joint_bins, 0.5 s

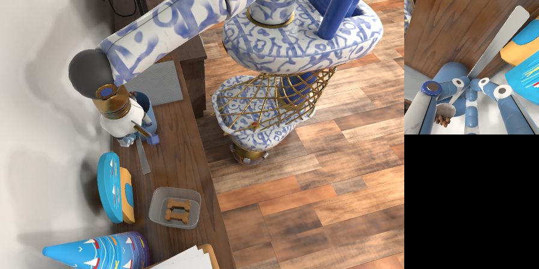R joints -59 69 -54 54 39 76 11, 563 335 146, 6 -19 -98, 99 16 3, 0, tips 0 -12 145, 4 4 146, -6 4 146. Torso joints 376. Camera 441 669 633, -9 -50 -86, -97 24 -4

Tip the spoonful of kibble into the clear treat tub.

124 130 127 128 124 127 127 67 128 128 128 128 128 128 128 128 128 128
